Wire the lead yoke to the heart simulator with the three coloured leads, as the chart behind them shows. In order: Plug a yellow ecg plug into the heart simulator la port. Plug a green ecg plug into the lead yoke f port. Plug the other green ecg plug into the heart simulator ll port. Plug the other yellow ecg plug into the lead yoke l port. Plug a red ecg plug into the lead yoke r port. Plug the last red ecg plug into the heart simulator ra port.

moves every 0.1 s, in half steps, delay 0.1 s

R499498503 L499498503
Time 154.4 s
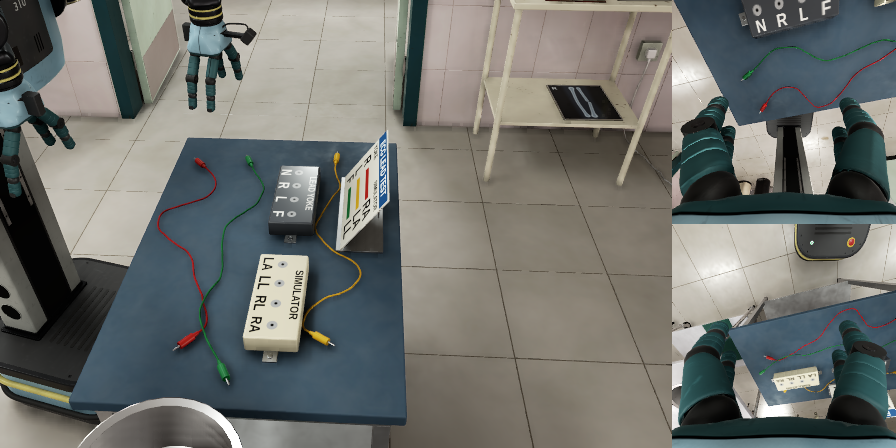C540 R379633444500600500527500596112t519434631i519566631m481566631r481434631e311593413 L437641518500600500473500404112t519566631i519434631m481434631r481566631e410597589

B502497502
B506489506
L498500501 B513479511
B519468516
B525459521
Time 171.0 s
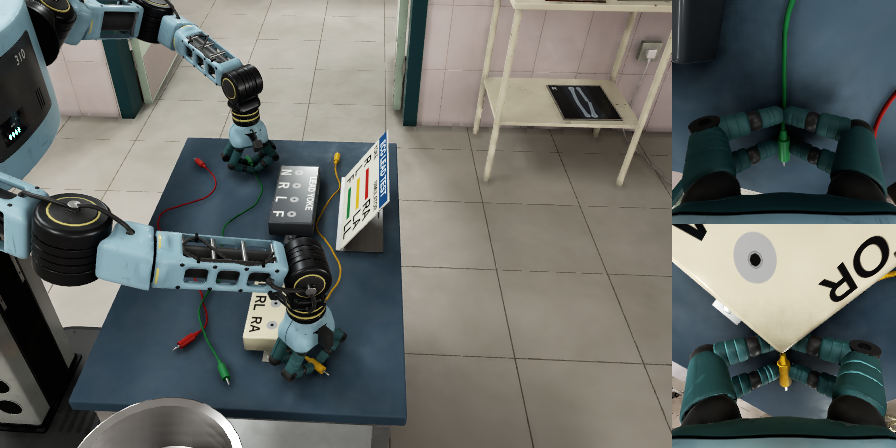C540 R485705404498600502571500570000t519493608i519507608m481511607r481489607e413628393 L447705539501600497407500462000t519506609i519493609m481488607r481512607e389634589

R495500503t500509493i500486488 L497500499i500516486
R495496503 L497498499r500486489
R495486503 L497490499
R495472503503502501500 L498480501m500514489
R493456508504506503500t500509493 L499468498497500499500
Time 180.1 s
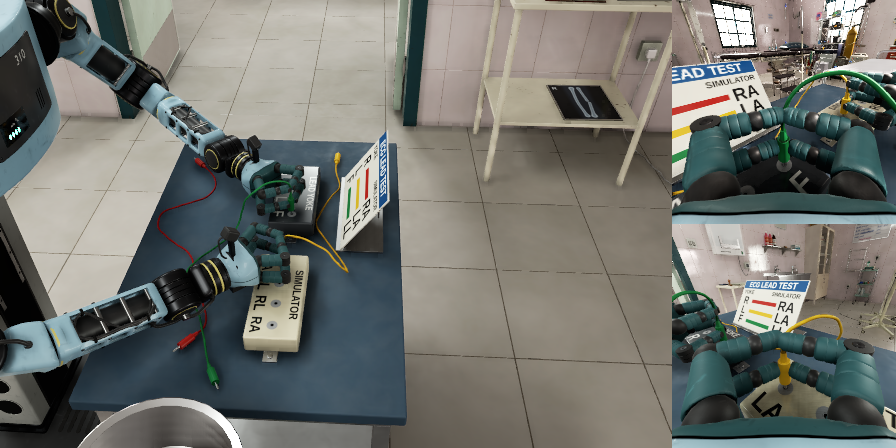C540 R475682453580501560560504420000t519493610i519503605m481511609r481489609e376659371 L476682484573501432432504427000t519505608i519494608m481489607r481511607e379665570

Rt500510492i500492495m500486490r500513490
Rt500511490i500491493m500485488r500515488
Rt500511490i500489492m500484487r500516487
Rt500512489i500488491m500483486r500517486
hold
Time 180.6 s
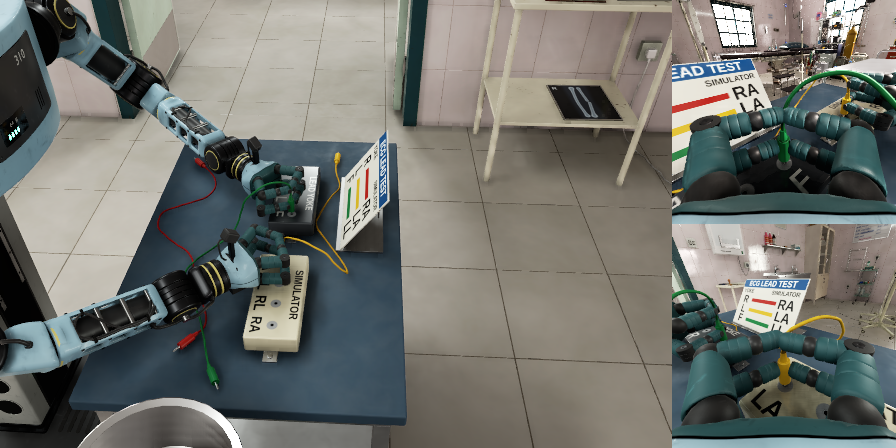C540 R475683453580501560560504420000t519494610i519503605m481511609r481489609e376659371 L476683484573501431431504427000t519505608i519494608m481489607r481511607e379665570

R498504501 L498504501
R498508501 L498510501
R498516501 L498516501
R498522501 L498520501
R498526501 L498524501
R498530501501500502500 L498530501500500500500
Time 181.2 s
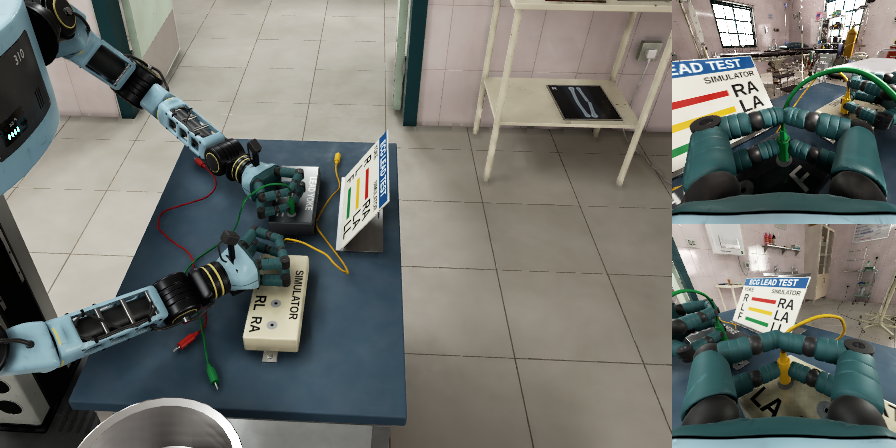C540 R475684453580501560560504420000t519494610i519503605m481511609r481489609e377659372 L476684484573501431432504427000t519505608i519494608m481489607r481511607e379665570

R500526500 L500526500
R501522502 L500520500
R501516502 L500514500m500515488
R501506502 L500506500
R501502502 L500502500
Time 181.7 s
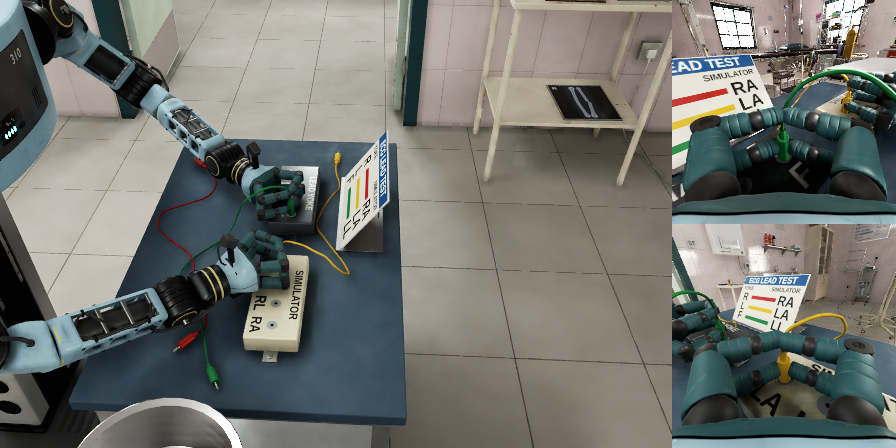C540 R474685453580500560560504420000t519494610i519503605m481511609r481490609e378658372 L476685484573500431432505427000t519505608i519494608m481489607r481510607e380665570

L500500500
hold
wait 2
R501502502t500510491i500491493m500485488r500515488 L498502501t500492493i500513488m500513490r500488490
R501500502t500501495i500500499m500493494r500506494 L496500502t500500497i500504495m500505496r500495496
R501498502t500491499i500512503m500504499r500496499 Lt500510500i500492499m500496500r500505500
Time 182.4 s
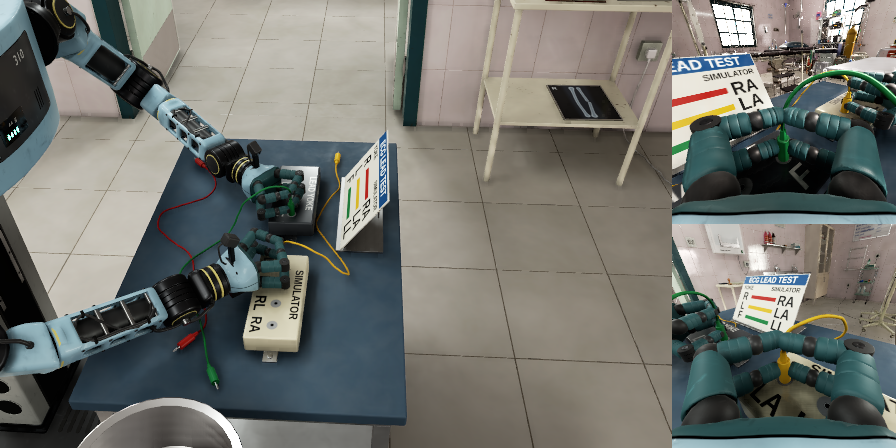C540 R475685453580501560560504420000t519494610i519503605m481511609r481490609e377659372 L476685484573501431431504427000t519505608i519494608m481489607r481511607e379665570

R499496503t500488499i500516504m500508500r500492500 L497500504t500510501i500487501m500493502r500508502
R496496500t500489501i500515505m500509501r500491501 L494500505t500513502i500486502m500492502r500509502
R491494496m500508502 L492496506
R481490485498500501500m500503501r500497501 L485492515500500500500t500504501i500496501m500497501r500503501
R472486476496498505500 L481488524504500503500
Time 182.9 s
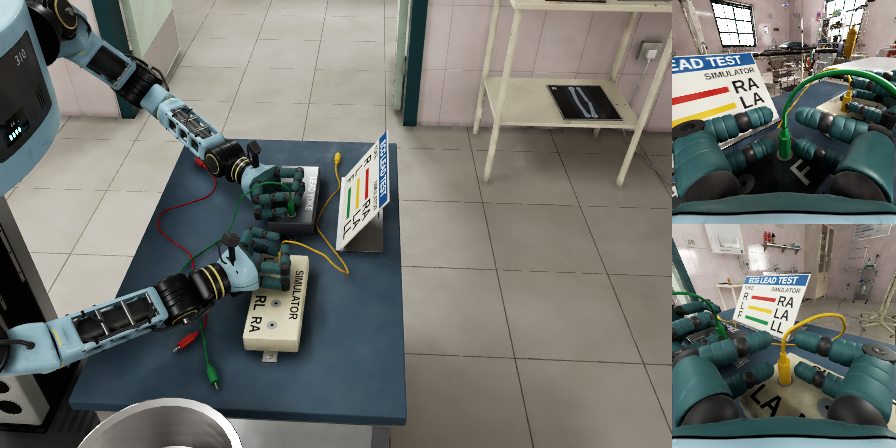C540 R475685453580501560560504420020t519481609i519517609m481519609r481481609e376659371 L475685485573501432432504427021t519519609i519481609m481481609r481519609e379665571

R466480461489492513500m500499500 L485486540510498511500r500499500
R463474451482486521500r500501500e474446441 L493484551516498518500i500501500m500501500
R467470450474480527500e500406430 L507488557525496525500
R471470454471474531500e529366431 L522492559527496531500
R475474452466472534500e545342443 L531494558532494535500
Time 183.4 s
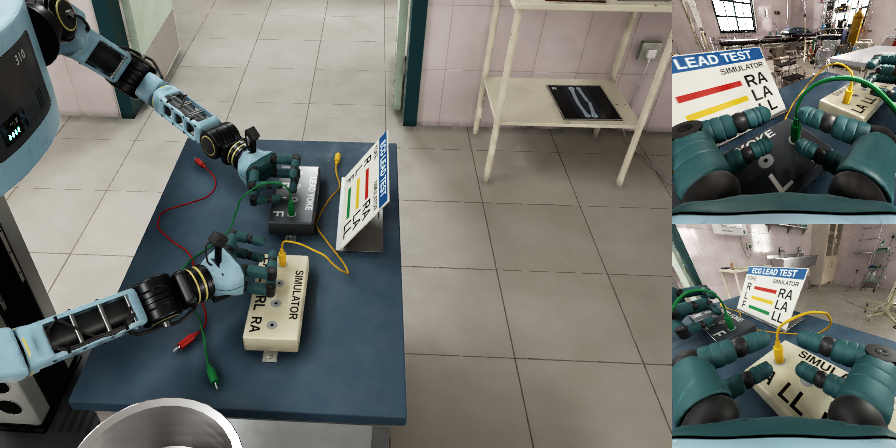C540 R468681445575515564565503424022t519481609i519519609m481519609r481481609e371650362 L473683493573514433432504427022t519519609i519481609m481481609r481519609e375661577

R479478443462472536500e534348457 L538496564534494539500
R478480437456470537500 L539498565537496541500
R476484436453464536500 L538500568540504542500
R474492437452458534500 L538502568542512541500
R473504440452450529500 L534504566541524540500
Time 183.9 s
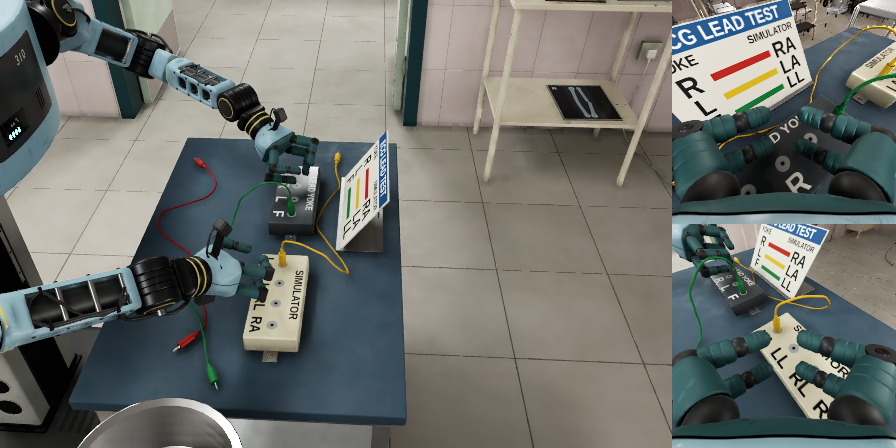C540 R463678435555546569577502437022t519481609i519519609m481519609r481481609e377623353 L480684505567545441433503426022t519519609i519481609m481481609r481519609e383652582

R474510446452444525500 L531506558541536535500
R473516449451440519500 L526506554540544533500
R471520450451438514500 L522506551540548529500
R471522450451438510500 L521506552542548525500
R470522448452438507500 L521506552544548520500
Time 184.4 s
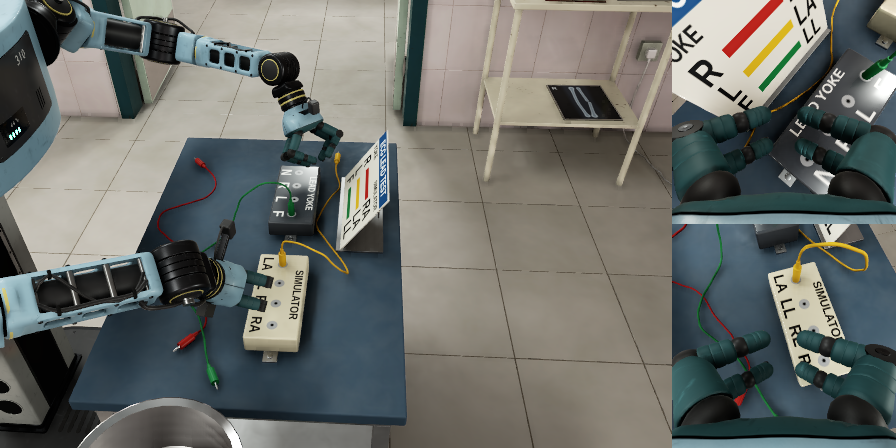C540 R456681422516578560596500473022t519481609i519519609m481519609r481481609e382618354 L487686519536578449416504446022t519519609i519481609m481481609r481519609e397643578

R470522446450438504500e535480520 L521508552545548517500
R469524444450438499500 L520510555548548513500
R470528443449438493500 L518514556549548511500
R470532443451438489500 L519518558551548507500
R473536444455444487500 L517522554547544503500
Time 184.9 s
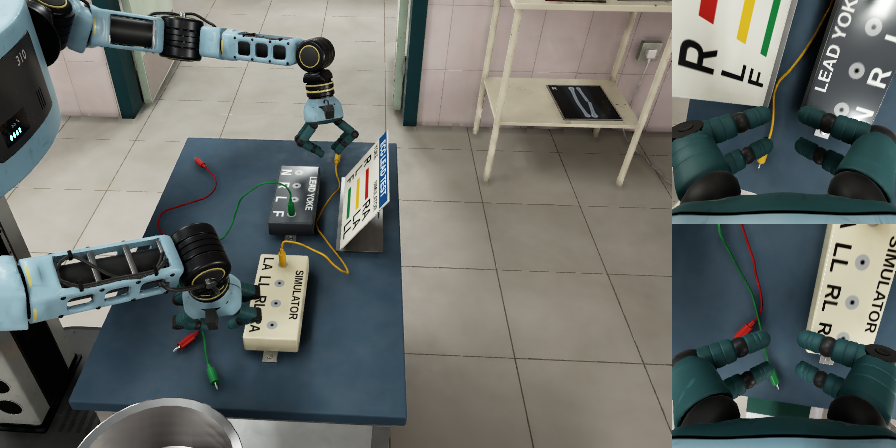C540 R450687410495595531598499518022t519481609i519519609m481519609r481481609e387615357 L492689531511595469402504480022t519519609i519481609m481481609r481519609e411636566

R477534451461450486500 L517524550543540500500
R482528462471462488500 L511522539533530499500
R487520475479474491500 L508516528523520497500
R493512486488484495500 L502510517514512497500
hold
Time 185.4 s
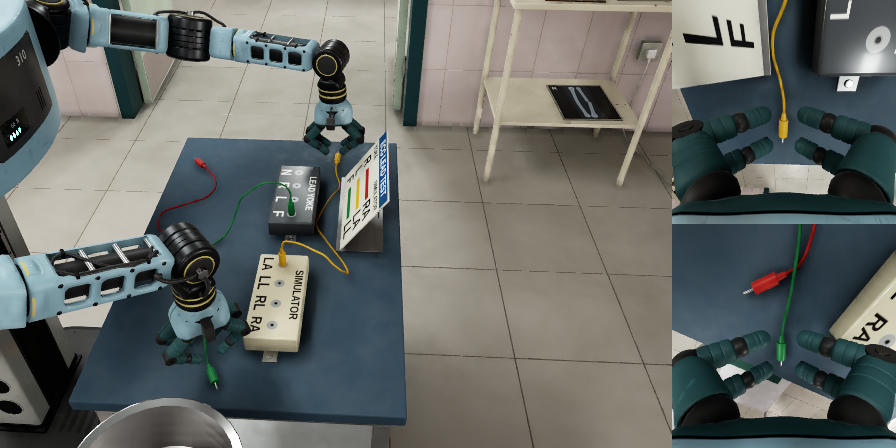C540 R446693401497600506588500548022t519481609i519519609m481519609r481481609e386615357 L495693541504600492400504507022t519519609i519481609m481481609r481519609e417632557

hold
R497500499500500500500
L497500499
hold
R498498501
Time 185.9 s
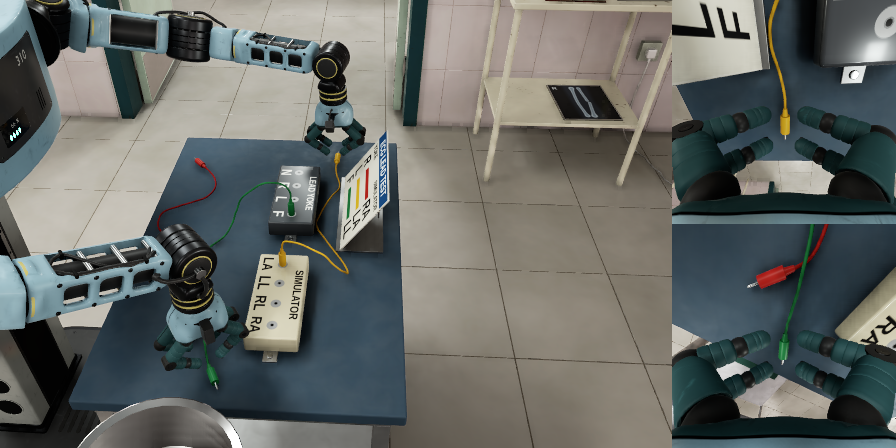C540 R445694399498600503585500552022t519481609i519519609m481519609r481481609e386615356 L495694542505600497401505511022t519519609i519481609m481481609r481519609e417632557

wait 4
L496498500
L494498501
hold
hold
hold
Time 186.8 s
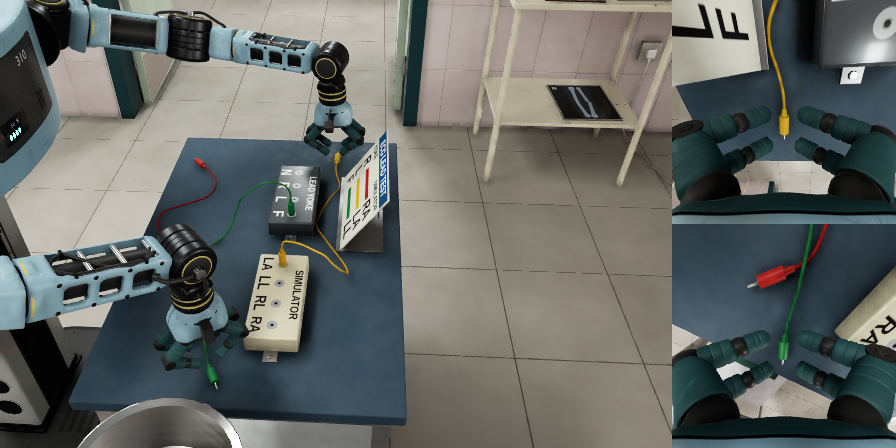C540 R445694399498600503585500552022t519481609i519519609m481519609r481481609e386615357 L495694542505600497401505511022t519519609i519481609m481481609r481519609e417632558

R498510501500502500500t500501500m500499500 L497510499498498501500t500499499i500501499m500501499r500499499
R498522501500506500500t500502498i500497498m500496498r500503498 L497522499499498503500t500497498i500504498m500504498r500496498
R498538501500508500500t500501500i500499500m500499500r500501500 L497538499500498504500t500499500i500501500m500501500r500499500
R498548501499508498500t500502499i500496498m500497498r500504498 L497548499t500498499i500503499m500503499r500497499
R498546501t500504498i500494497m500495497r500506497e515512510 L498548501t500500501i500499501m500499501r500501501
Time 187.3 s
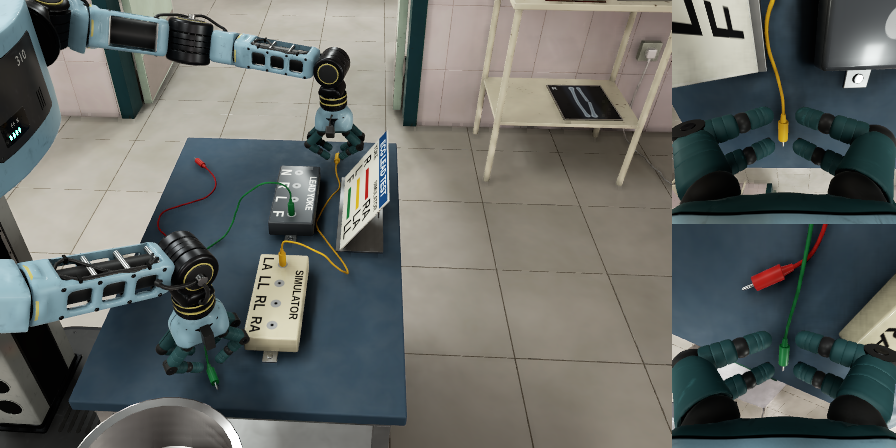C540 R445697399498600503587500550020t519482608i519518608m481517608r481482608e387616357 L495697542503600496401504510018t519517608i519483608m481483608r481517608e417633555

R498538501t500500501i500500501m500500501r500500501 L496540502
R496524502t500499501 L498526501500500500500
R496516502m500503502 L496514502
Rr500498501 L497506499
Rm500502501
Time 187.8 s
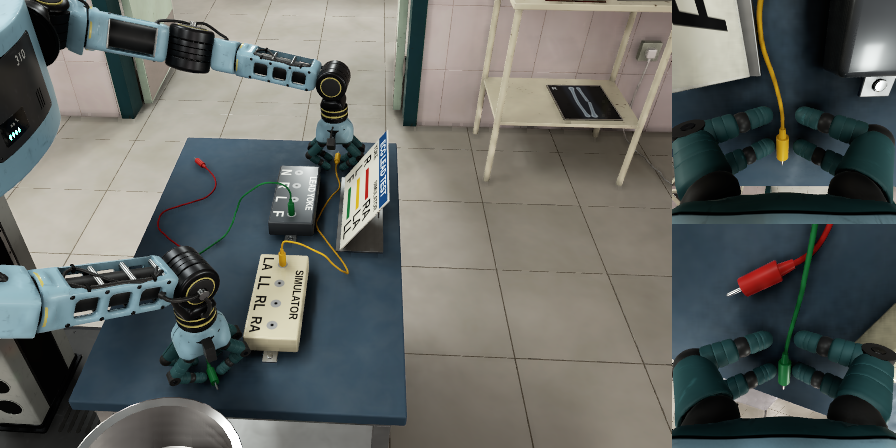C540 R445705400499600502588500548018t519483609i519516609m481516608r481484608e388618358 L495705542502600497400503510019t519517609i519483609m481483609r481517608e419634550

R498506501m500502502r500497502
Ri500501501m500503502 Lr500501502
Rt500499501r500496502
Ri500502501r500496503 Lt500501500
Rm500504503r500495503
Lm500499501r500502503
Lt500501501
Rm500504503
Rt500504501i500496501m500497502r500503502 Lt500496501i500505500m500504501r500497502
Rm500496501 Lt500495500r500496501
Rt500505500i500495500r500504501 Lm500505500
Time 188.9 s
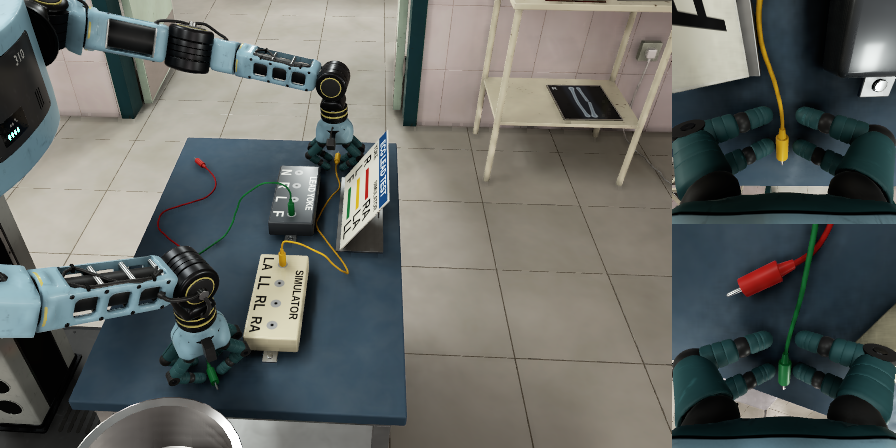C540 R445705399500600502588499548018t519483609i519517609m481516608r481483608e388618358 L495705542502600497400503509018t519517609i519483609m481483609r481516608e419634549

Rt500505500i500495500m500496501r500504501 Lt500495500i500505500m500505500r500496501
Rt500505500i500495500m500501501r500499501 Lt500495500i500505500m500500501r500501501
Rt500505500i500495500 Lt500495500i500505500
Rt500505500i500495500 Lt500495500i500505500
Rt500505500i500495500 Lt500495500i500505500
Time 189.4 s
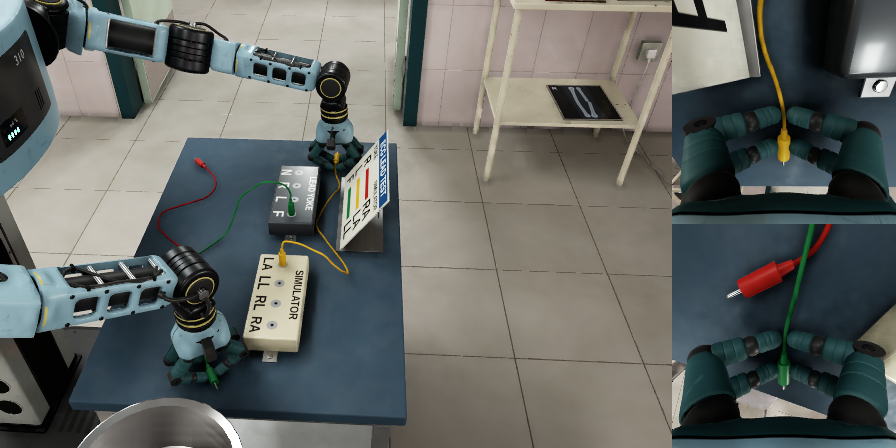C540 R445705400500600502588499548002t519491609i519510609m481513608r481487608e388618358 L495705542502600497400503510003t519509609i519490609m481487608r481513608e419634549

Rt500503500i500498500 Lt500495500i500505500
Rt500504497i500494496m500494497r500506497 Lt500495500i500505500
Rt500508493i500487490m500487492r500513492 Lt500498498i500504497m500503498r500497499
Rt500511490i500483485m500483487r500517487 Lt500493494i500511491m500511493r500490494
Rt500510491r500515488 Lt500490490i500517485m500517487r500484488
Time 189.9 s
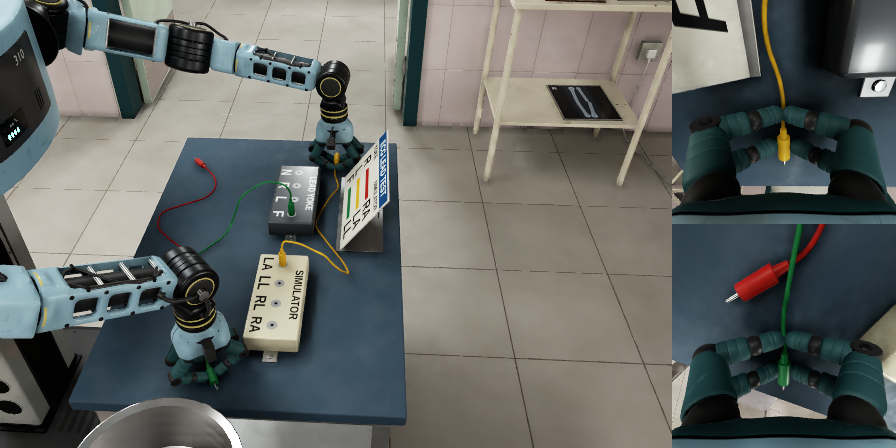C540 R445705400499600502588499548000t519494608i519509608m481512607r481488607e388618358 L495705542502600496400503510000t519506610i519492610m481487609r481514608e419634549

Lt500489490i500518484m500517487r500484488
R498502501m500485489r500514489 Li500517485
R498498501 L496498500m500515488
R498488501501502502500 L496490500
R499472503i500485487 L496476500498498501500
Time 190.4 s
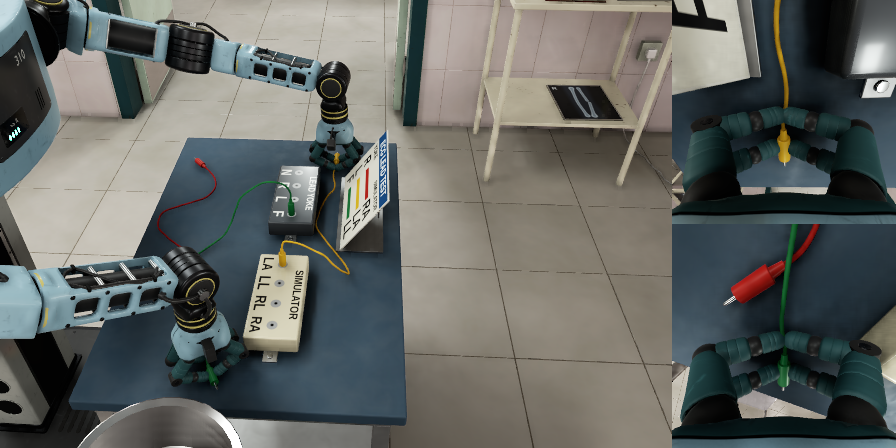C540 R445705400499600502588500548000t519494608i519508608m481511607r481489607e388618358 L495705542502600497400503510000t519505608i519494609m481489607r481511607e419634549

R502456508506508503500 L495460496496496500500
R507446517512516505500 L492448489488490499500
R514444527523530509500 L488444477478480500500
R524448537533542512500 L486448464467470501500
R530454545542552512500 L483452455457462500500
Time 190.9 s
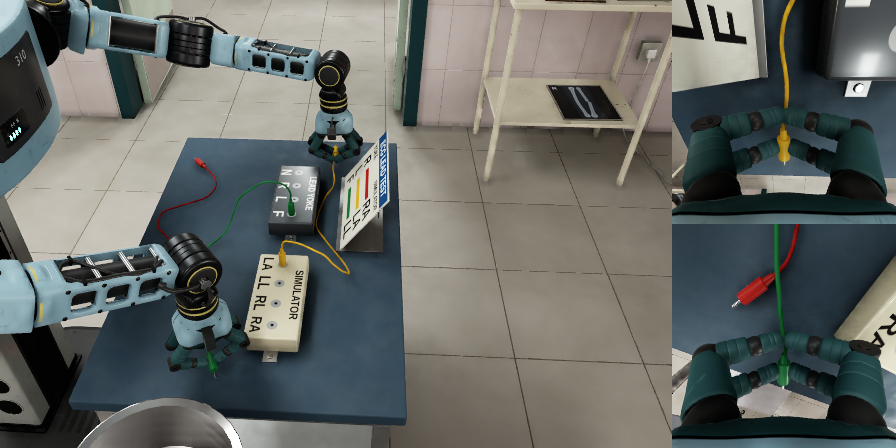C540 R446698401497600506590500543000t519494608i519507608m481511607r481489607e387616358 L495699541502600493400503506000t519505608i519494609m481489607r481511607e417634555

R536460551549558511500 L480456449451456496500
R537462553551562507500e496506497 L478458446449452493500e452526568
R536462551553564502500 L477460447447450489500
R537460549552564495500 L476462445447450485500
R537462549552564491500 L477462447447450480500
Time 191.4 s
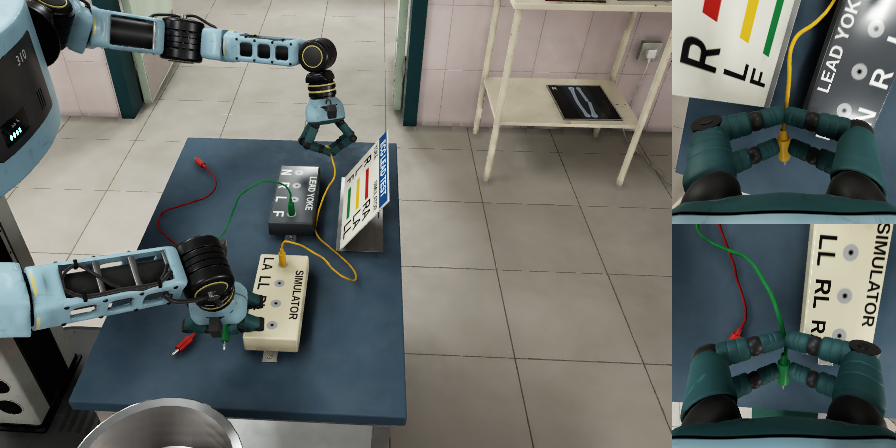C540 R453689412498592538600500505000t519494608i519507607m481511607r481489607e387617357 L492689530512593465403503476000t519505608i519494609m481489607r481511607e409638568

R536464547552564487500 L477460447448450478500
R535464545552564482500 L475460448450450474500
R534464543551562476500 L473464449452452469500
R532468544549562472500 L470468446452456464500
R531476547548558466500 L467474441452464460500
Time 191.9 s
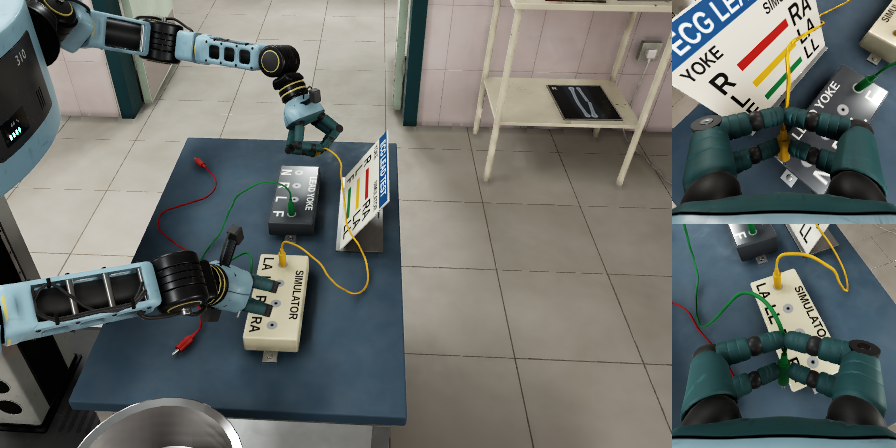C540 R463680424533569565589500455000t519494608i519507607m481511607r481489607e379620353 L488680518545569444421502438000t519505608i519494609m481489607r481511607e393644581

R532484553549554461500 L462482436450472456500
R530492557548548454500 L459494431450480452500
R526502559546544449500 L458502432453486450500
R522510551539538450500 L460510440459490452500
R516518544531532456500 L463516451467492459500
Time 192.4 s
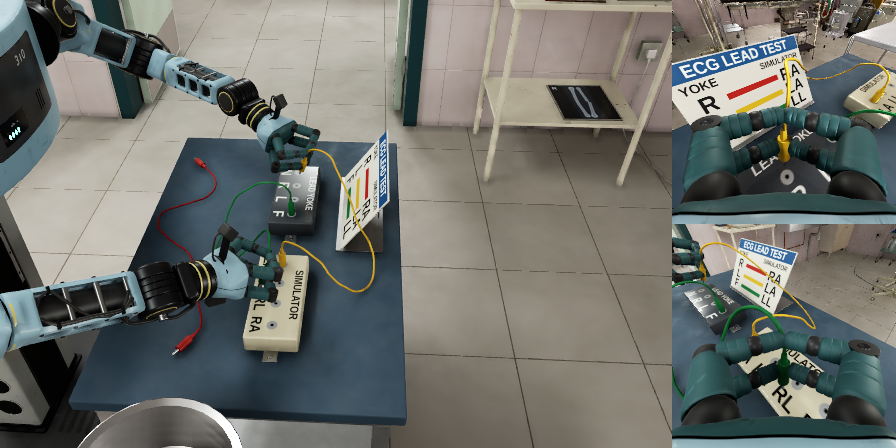C540 R470676433568536564568500427000t519494608i519507607m481511607r481489607e381624355 L482676506572535439435500424000t519505608i519494609m481489607r481511607e378656581

R510516533523524466500e537556541 L473518465475494470500
R503516523515516476500e528538533 L481518476485496481500
R498512514 L489512488492498489500
R497506508503504494500
hold
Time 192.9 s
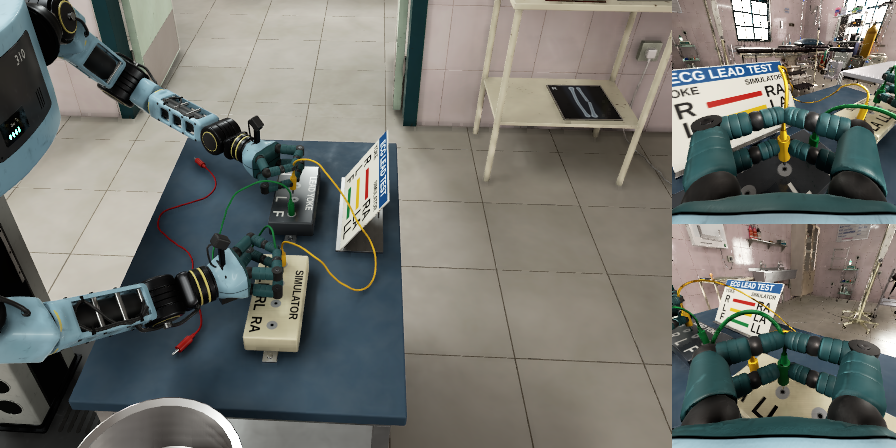C540 R474679441585504552552500415000t519494608i519507607m481510607r481489607e388634362 L477679497579504439439500421000t519505608i519494609m481489607r481511607e370666573

hold
hold
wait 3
R500500500499500498500 L499502498501500497500
R500504500498500496500 L499506498503500496500
R500510500497500495500 L499510498503500494500
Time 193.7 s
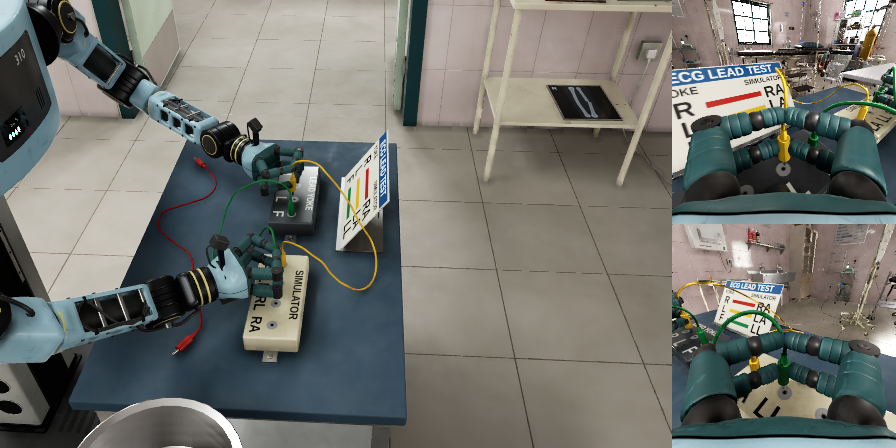C540 R474679441586503552552499414000t519494608i519507607m481510607r481489607e388635362 L477679497579502439439500421000t519505608i519494609m481489607r481511607e370666573

R497512499 L499514498
R497512499 L500514500
R497512499 L498514501
R498510501 L498510501
R498508501 L498508501
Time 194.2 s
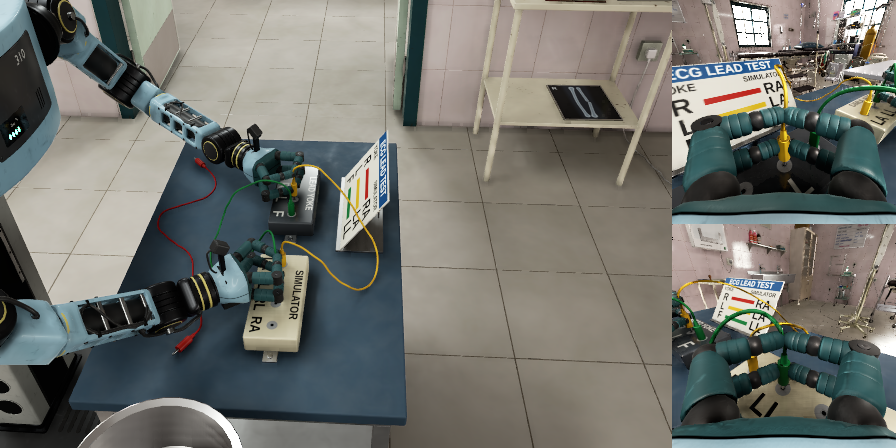C540 R474682441586501552552497414000t519494608i519507607m481510607r481489607e389636364 L477682497579501439439503421000t519505608i519494609m481489607r481511607e371666573

L498504501
hold
hold
R499508498 L497508499
R497514499 L497514499
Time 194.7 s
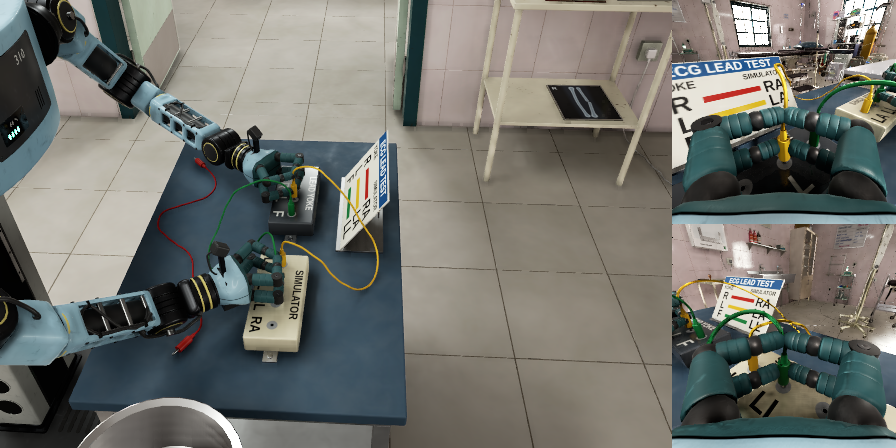C540 R474683441586501552552497414000t519494608i519507607m481510607r481489607e389637364 L477683497579501439439503421000t519505608i519494609m481489607r481511607e372666573

R498520501 L497520499
R498522501 L497524499
R498526501 L498528501
R500528500 L500528500
R499520498
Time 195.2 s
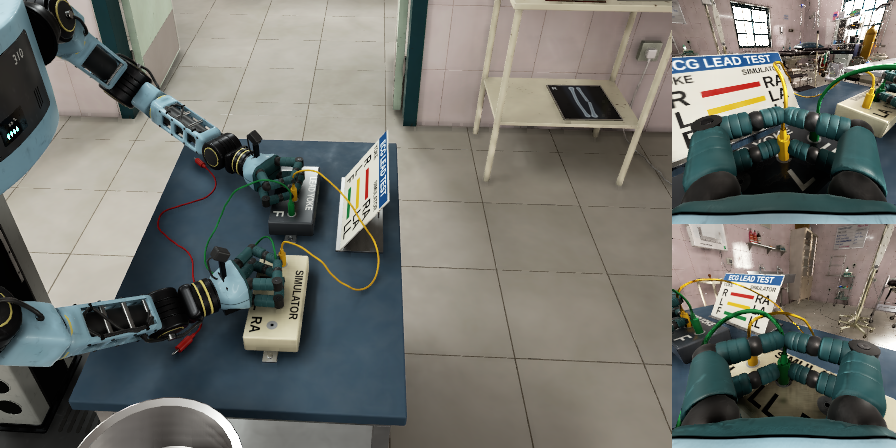C540 R474685441586501552552497414000t519494608i519507607m481511607r481489607e389638365 L477685497579500439439503421000t519505608i519494609m481489608r481511607e372666572

R499516498 L500518500501500502500
R500508500 L500510500
R500500500 L500502500
R500498500 L500502500
hold
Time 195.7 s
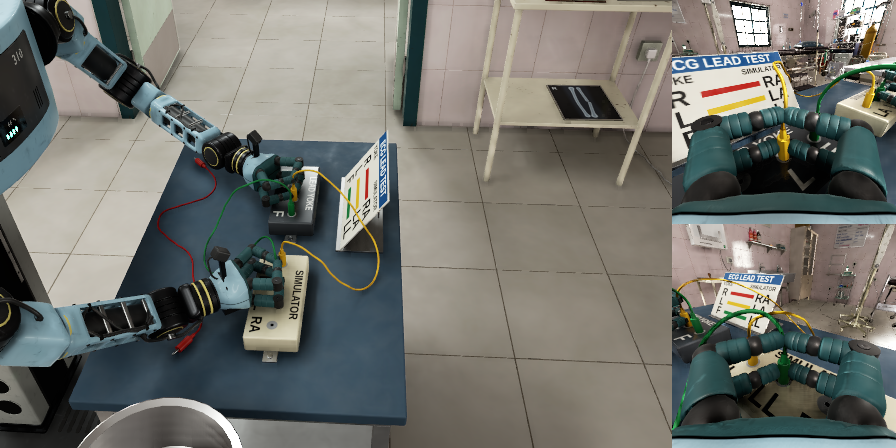C540 R474685441586501552552497414000t519494608i519507607m481510607r481489607e389639365 L477685497579501439439504421000t519505608i519494609m481489608r481511607e373666572

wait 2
R497500499t500508493i500487490m500487490r500513490 L500500500t500491492i500514487m500514489r500488490
Rt500500497i500497496m500495495r500505496 Lt500500497i500504494m500506495r500495496
R496498497t500491501i500508501m500505501r500496501 L500498500t500510500i500491500m500496500r500505501
Rt500488501i500512502m500508501r500492502 Li500487501m500492502r500508502
R493498495t500487502i500514503m500509502r500492502 L496496500t500513502i500485502m500491502r500508502
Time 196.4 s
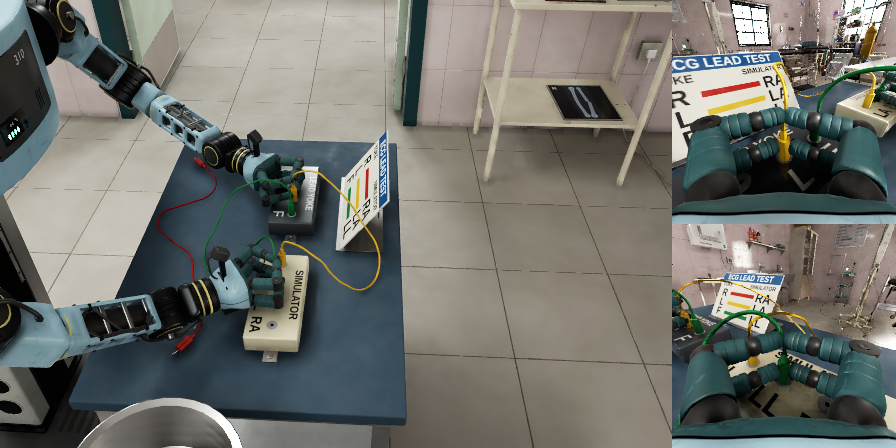C540 R474685441586502552552497414000t519492607i519507606m481512608r481488607e389638365 L477685497579502439439503421000t519508607i519493607m481488608r481512607e372666572

R488496495t500492501r500493502 L491494505t500508501i500491501m500493501r500508502
R477490487498498501500t500497501i500504501m500503501r500497501 L478490514501502502500t500504501i500496500m500497500r500503501
R466484477495496507500t500501500 L464488526505502506500
R457476461489490517500i500499500m500499500r500501500 L448486539513506516500m500501500r500499500
R451472449483484527500 L436486547520510526500i500501500
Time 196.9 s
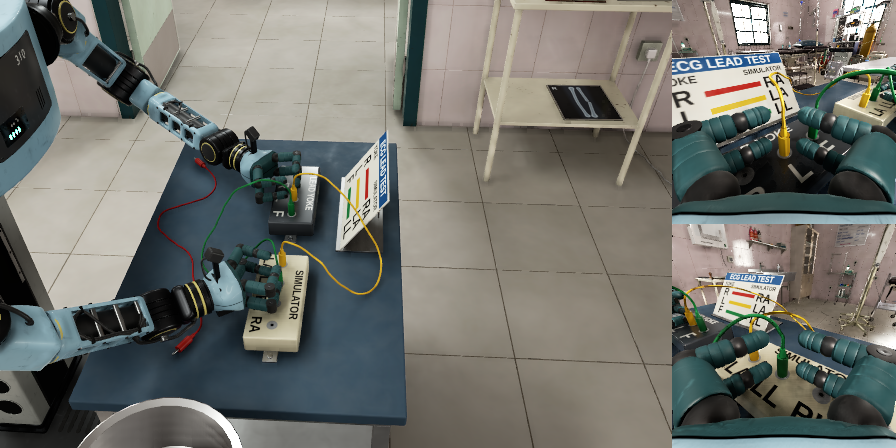C540 R471684439585503552552497415024t519480609i519520609m481520609r481480609e386637362 L474684499579503439439503421023t519519609i519480609m481480609r481520609e369665575

R448468439473476539500 L426488552531514538500
R450468434466472547500 L421494552539518545500
R456474442465474545500 L427498547539516545500
R463480456468478539500e475416482 L440500540534512539500e515392560
R470486468473482534500 L451502535531510533500
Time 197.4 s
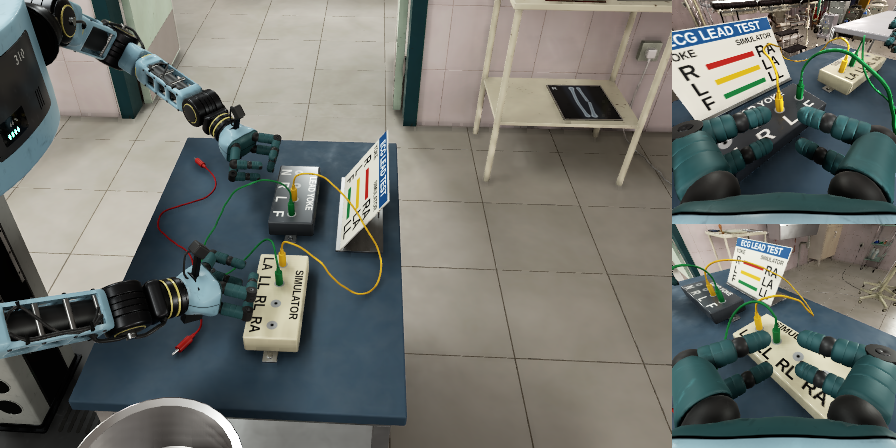C540 R461679426572535560565497424022t519481609i519519609m481519609r481481609e371622350 L460683509568535436431503428022t519519609i519481609m481481609r481519609e364648591

R472488472474484532500e508416503 L454504533530510532500
R471496470470488534500e501434502 L449504536533508533500
R469504471464490535500e502460504 L443504539534506534500
R466512473459494537500e507472505 L437506544537506537500
R461522477452496543500e523480510 L428510551546506544500
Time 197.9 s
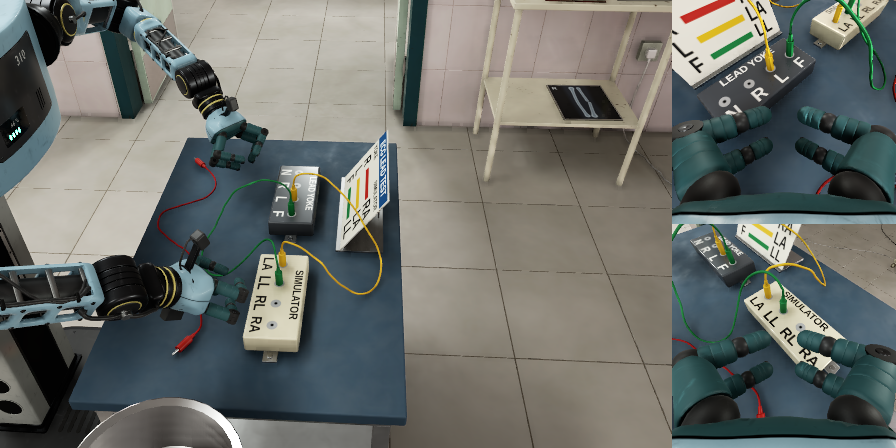C540 R454678421553562558574499433022t519481609i519519609m481519609r481481609e371607350 L449685517553564444426502433022t519519609i519481609m481481609r481519609e366630598

R456532480445498551500e542484516 L419514561553504549500
R450540483440500554500e560490525 L411518567558504551500
R448544482440502554500e575498535 L409524568559502553500
R451546485443502550500e579508540 L414528565555502548500
R457546486451502544500e571516537 L426528557549502542500
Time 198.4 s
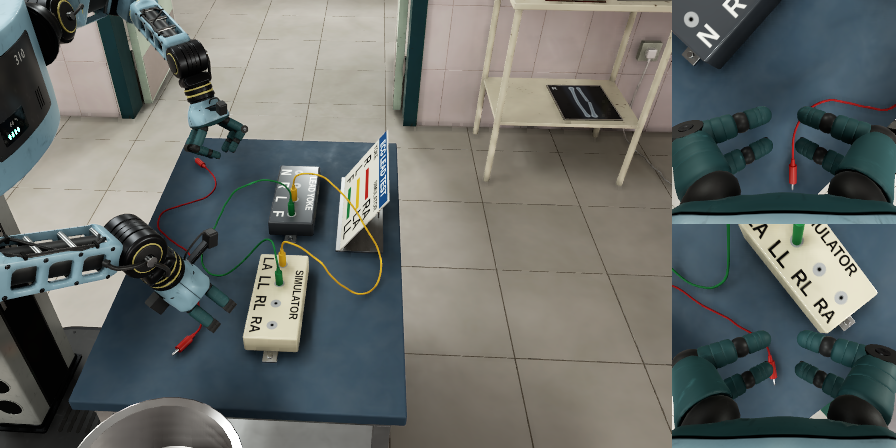C540 R444686416525593529575500434022t519481609i519519609m481519609r481481609e378604353 L432689529525593472424500435022t519519609i519481609m481481609r481519609e367622600

R466540491461500534500e561518536 L442526544537502532500
R476530492474500523500e543514527 L459520530528502524500
R487516496e524510515 L477512517
hold
hold
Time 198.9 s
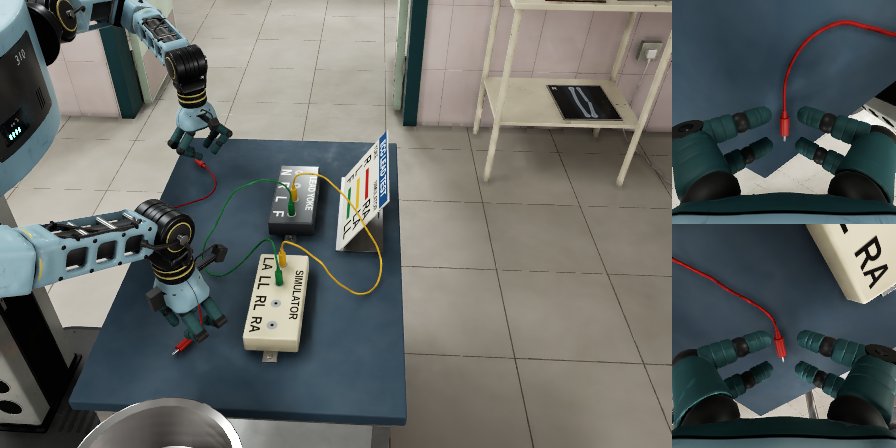C540 R437694413502600503575500433022t519481609i519519609m481519609r481481609e389607359 L420694538503600496423500436022t519519609i519481609m481481609r481519609e369629598

L497500499
hold
hold
hold
R496506502500494500500i500499500m500499500r500501500 L499510498500498500500t500499499m500501499r500499499
R497516506500488500500t500502499i500496498m500496498r500504498 L499522498t500497498i500503498m500504498r500496498
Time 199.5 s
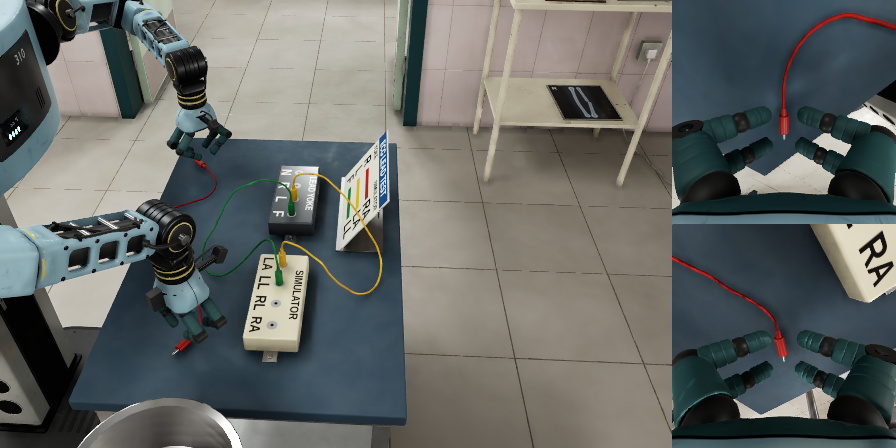C540 R437694413502600502575500434022t519481609i519519609m481519609r481481609e390608359 L419694539502600497423500436022t519519609i519481609m481481609r481519609e369629598

R494530510500482500500t500501500i500499500m500499500r500501500 L499538498500496500500t500499500i500501500m500501500r500499500
R495542512500476500500t500502499i500497498m500497498r500503498 L499548498t500498500i500503499m500503499r500497499
R494548510500478500500t500500501i500500501m500501501r500499501 L499548498t500500501i500500501m500499501r500500501
R495546507500484500500 L499540498
R497536504i500501501r500499501 L498526501m500499501
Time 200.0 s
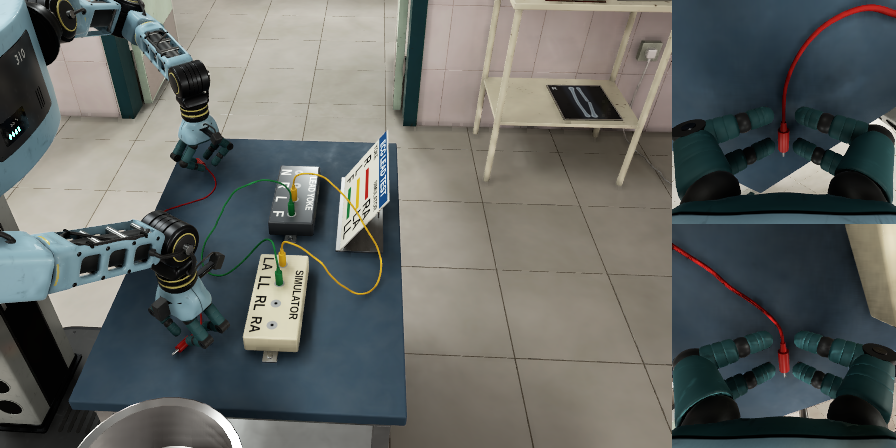C540 R437702415501600502583500444018t519483609i519517608m481517608r481483608e392610361 L420703538501600497424499435018t519517609i519483608m481483608r481517609e369634597

R498524501 L500514500
L498506501
hold
Lr500501501
hold
hold
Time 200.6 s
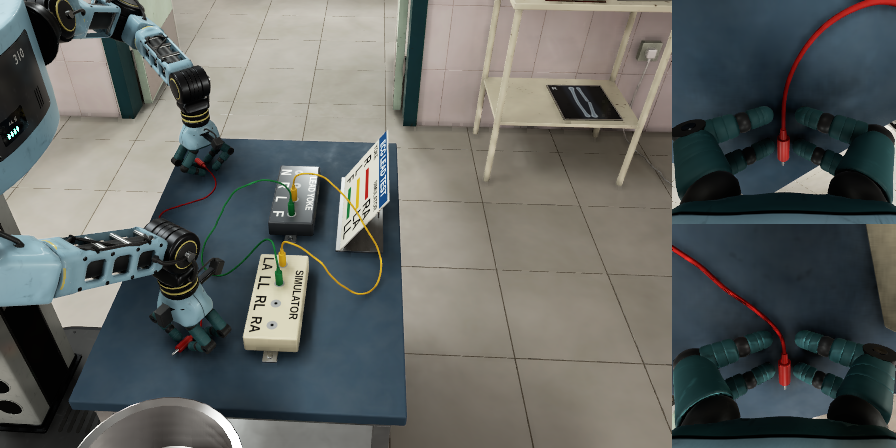C540 R436705415501600502584500446019t519483609i519517609m481517608r481483608e394612362 L420705538502600498424500435018t519517609i519483609m481483608r481517608e369636596

Rt500505500i500495500m500496501r500504501 L500504500500498500500t500495500i500505500m500504501r500496501
hold
Rt500505500r500504501 Lt500495500
Rt500505500i500495500m500496501r500504501 Lt500495500i500505500m500504501r500496501
R497506499t500505500m500501501r500499501 L497504499t500495500i500505500m500499501r500501501
Ri500496500 Lt500495500i500505500
